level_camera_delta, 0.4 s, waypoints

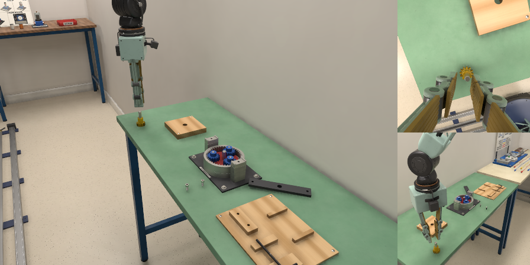R -226 467 1137, 1 100 -1, 6 -1 -100, 27. Base. Camera 575, 0 47 88, 100 0 0

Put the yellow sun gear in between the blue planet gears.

R498502502502500501496 B500500500
